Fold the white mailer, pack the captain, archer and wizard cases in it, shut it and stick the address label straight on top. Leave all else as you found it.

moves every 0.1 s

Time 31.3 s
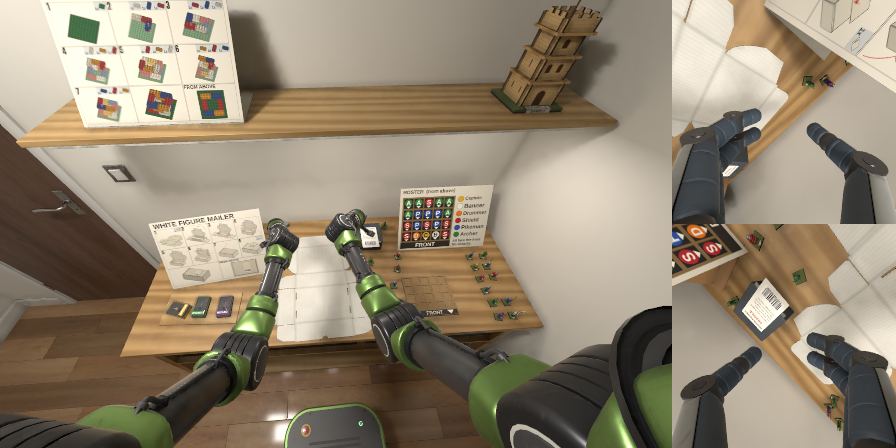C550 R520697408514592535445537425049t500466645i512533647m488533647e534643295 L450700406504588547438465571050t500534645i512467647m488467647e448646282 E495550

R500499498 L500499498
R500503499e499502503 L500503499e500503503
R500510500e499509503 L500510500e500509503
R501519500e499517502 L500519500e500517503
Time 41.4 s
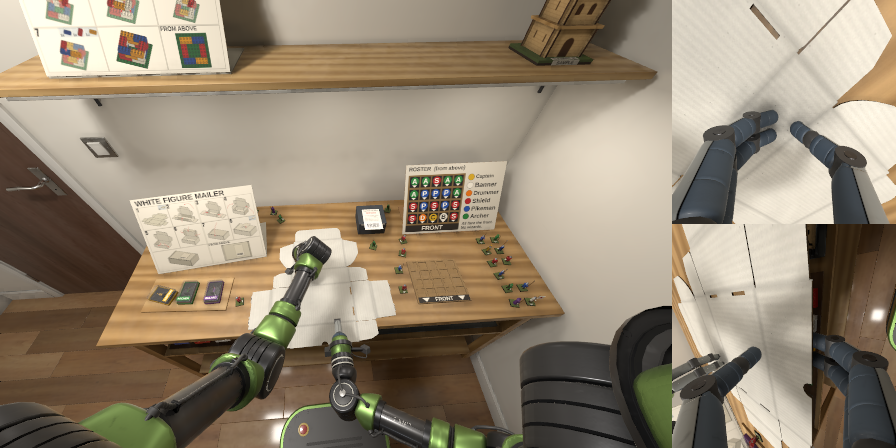C550 R500718319494579561507562422050t500466645i512533647m488533647e578653239 L471717374500600500429500570013t500516646i512485647m488485647e456646282 E495550

R499473509498500500500
R500462507497500500500
R499456508497500499500
R499453513496500499500i500499500m500499500
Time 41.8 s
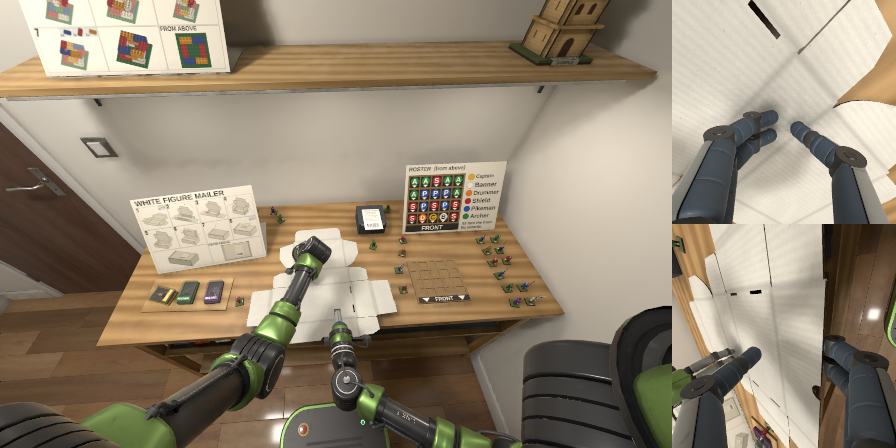C550 R500706322494581559508559420050t500466645i512534647m488534647e579652236 L471717374500600500429500570013t500516646i512485647m488485647e456646282 E495550

R498452517496500499500
R497453522496500500500 Li500499501
R497455525496500500500 Lt500503501
R497458529496500500500i500498500m500498500
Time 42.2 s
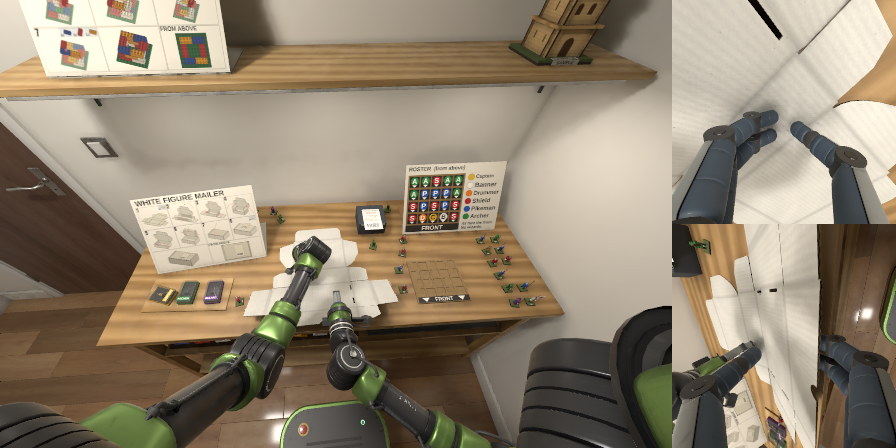C550 R500689329495584554508554416051t500466645i512534647m488534647e574653234 L471717374500600500429500570013t500516646i512485647m488485647e456646282 E495550

R496461533496500499500
R496464537496500499500 Li500498501
R496468537497500499500
R497479527498500500500m500498500
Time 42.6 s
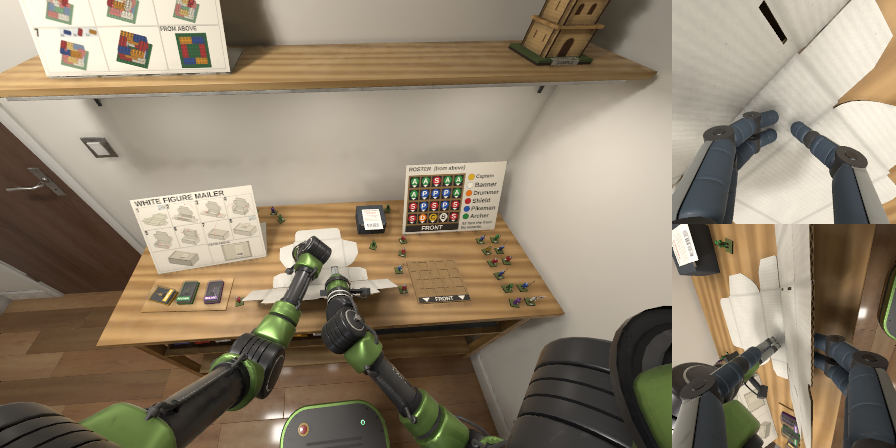C550 R498676341495587550508550414051t500466645i512534647m488534647e563656240 L471717374500600500429500570013t500516645i512485647m488485647e456646282 E495550

R498491511i500497499m500497500
R501506491501500500500 Lt500503501
R502518476502500500500
R503530466504500500500m500498499
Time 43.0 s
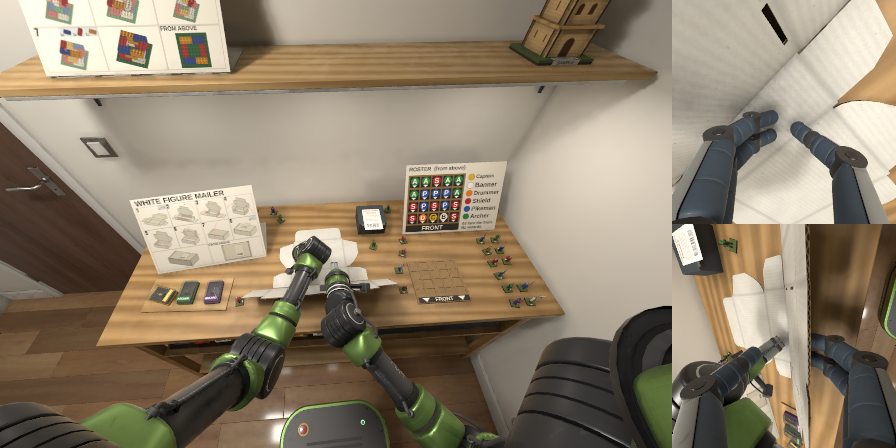C550 R498676340495586550508550414049t500466645i512532646m488532647e563656239 L471717374500600500429500570013t500516645i512485646m488485646e456646282 E495550

R504538463504500500500 L499507498i500498501m500497501
R504544464505500500500i500499500 L499497496
R503547468505500501500i500500501 L497485491501497500500
R503550473505500501500i500501500m500501500 L488478473503479500500m500498501
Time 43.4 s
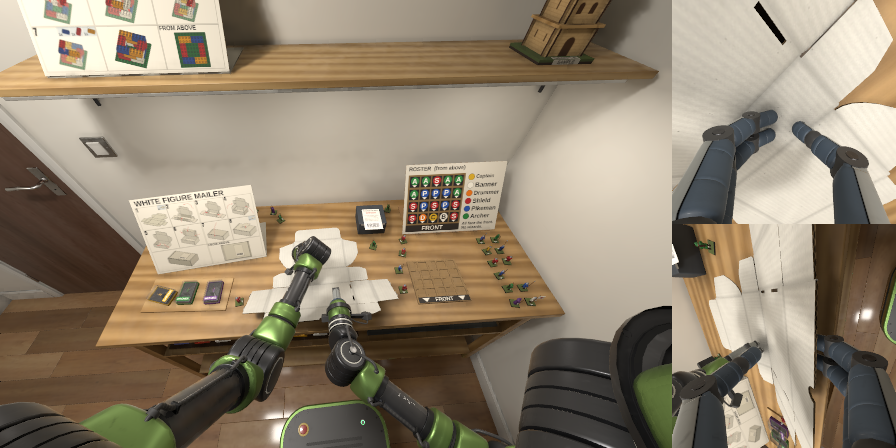C550 R499691327495583555508555417048t500466645i512532646m488531646e575653234 L471715372500600500428500570017t500518646i512484647m488483647e456647279 E495550

R502552477504500501500i500501500 L479477454506459499500t500499500i500500499m500501500
R501555481504500500500i500501500 L482489440505446499500t500498499i500501499m500502499
R500556487504500501500m500501500 L492500439503445498500
R500545493503500501500 L499513451500455499500
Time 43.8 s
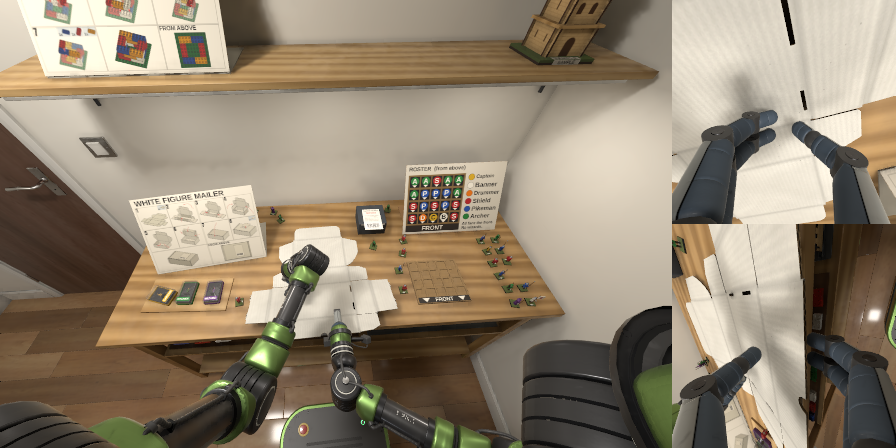C550 R500711321494580560508560421049t500466645i512533646m488532646e579652237 L465710355500600506402499520015t500517646i512485646m488484647e452652267 E495550

R500530498502500500500 L501522465499468499500t500499500
R500514499 L501523481499482500500
R500506499 L501520490
L500511496
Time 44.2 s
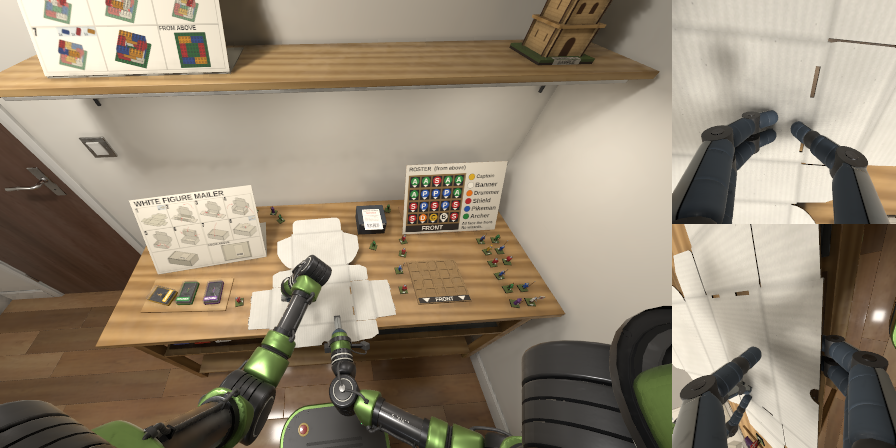C550 R500719320494579561507562422049t500466645i512533647m488532646e577653238 L466717346499600506400500491014t500516645i512485646m488485646e452653264 E495550

R500500499 L500510496i500500501
L499510496499500499500i500499501
Lt500496499i500501500m500503499
Lt500492497i500504499m500506498
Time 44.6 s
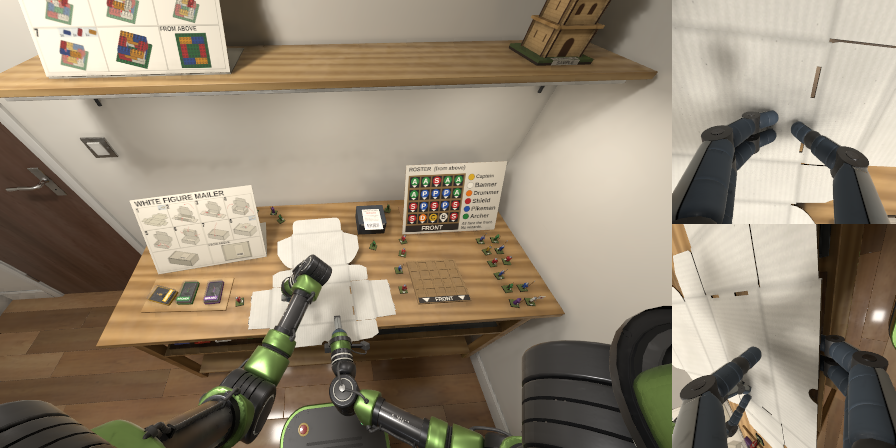C550 R500719320494579561507562422049t500466645i512533647m488532646e576653238 L466717347499600506400500490014t500516645i512485646m488485646e452653265 E495550

R500498499 Lt500490496i500507498m500508497
R500492497 Lt500489496i500508498m500507497
R500485496
R499481498498499500500 Lt500498500i500504501m500502500
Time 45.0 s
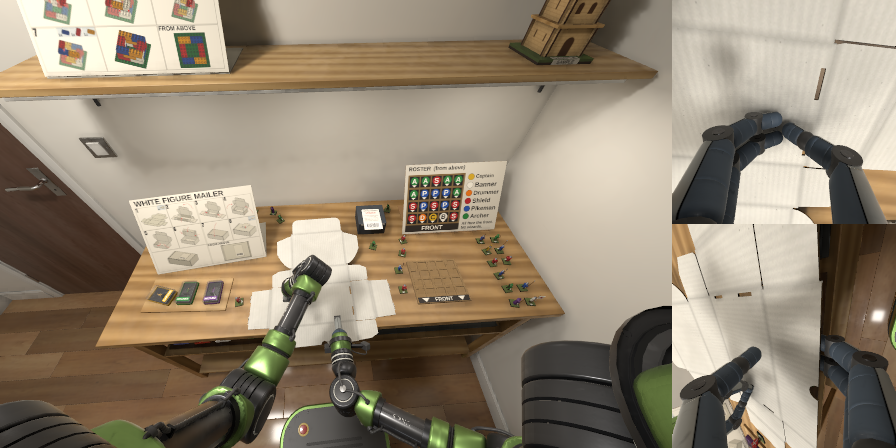C550 R500716320494579561507562422050t500466645i512533647m488533646e577653238 L466718346500600505401500490000t500506641i512491642m488493643e452653265 E495550

R499481502496500500500 Lt500502501i500500502m500499501
R499481506496500500500 Lt500504503i500498503m500497502
R498481509497500500500m500499500 L497506497t500506503i500497503m500495502
R498481512m500497500 Lt500507503
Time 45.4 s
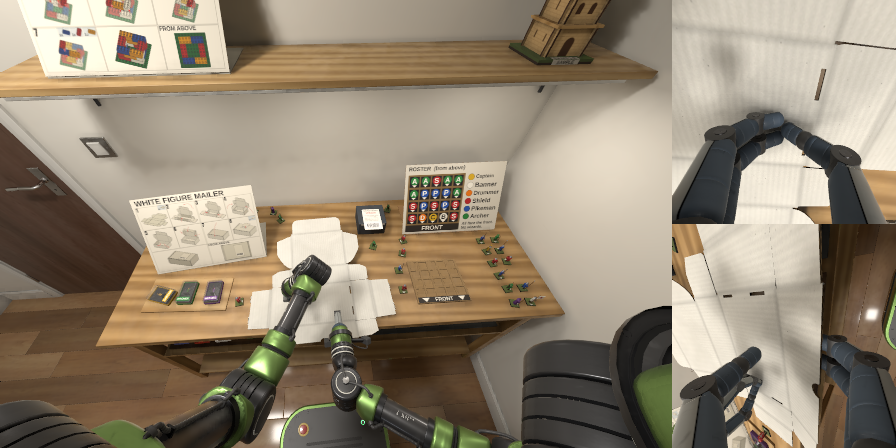C550 R500710321494581558508558419053t500466645i512536647m488537647e578652236 L466718346500600506401501490000t500506642i512491643m488493644e452653265 E495550

R497482515i500496499m500495500 Li500496503m500494502
R497484518i500494499m500493500 Lt500507503
R496485520i500498499m500498499 Lt500507503i500495503
R495488521500500500500t500508499i500493499m500493499 Lm500495502
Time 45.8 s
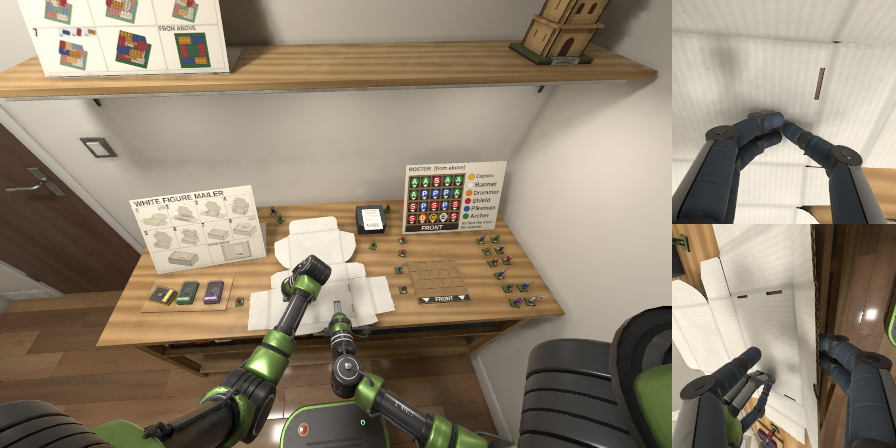C550 R500705327494582557508557418055t500466645i512537647m488538647e575653234 L466718346500600506401500490000t500507642i512492643m488491644e452653265 E495550

R495491522t500517496i500486498m500486498 Lt500508503i500494503m500495502
R495496521503500500500t500525492i500478496m500478496
R496501520506500501500t500522492i500478495m500478495
R496505518508500501500t500513494m500482495 Li500494503
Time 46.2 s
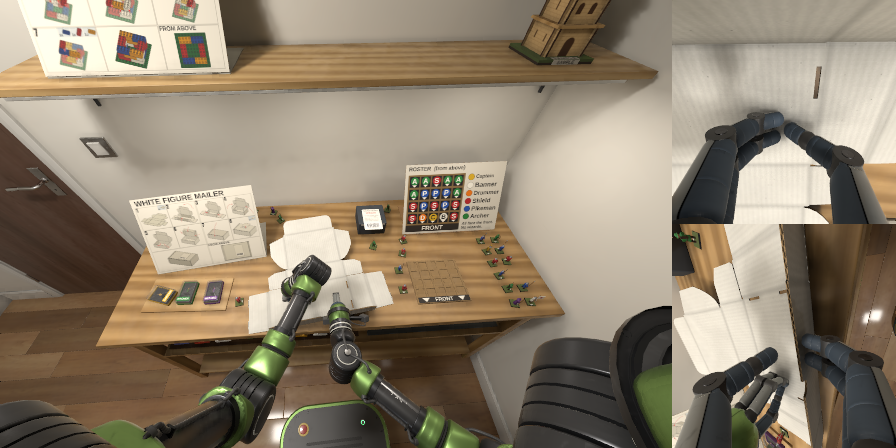C550 R499703334494580559508559420020t500488639i512524645m488527645e570654235 L466718347500600506401500490001t500509642i512491643m488490644e452653265 E495550

R496508516509500501500t500503499i500492498m500489497
R496510513507500501500t500494503i500501500m500496499 Lt500505503i500495503
R497512511505500501500t500490505i500507502m500502501 Lt500504502i500496502m500498501
R499512508t500489505i500510503m500506503
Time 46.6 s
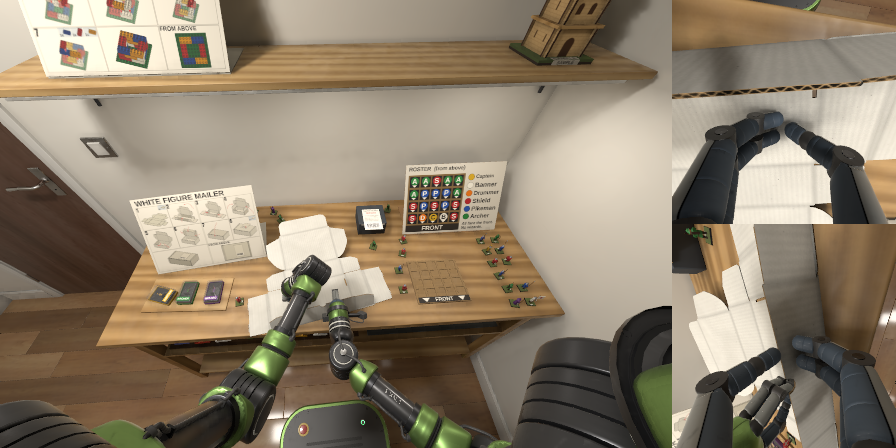C550 R498706340493575566508566425016t500486640i512519643m488520642e568655237 L466718347500600506400500490002t500509643i512491643m488489645e452653265 E495550

R500511505t500499503i500500502m500500503 Lm500498501
R500508503t500501502i500498501m500501503 Lt500505503i500496503
Lm500497502
Rt500502500 Li500495503
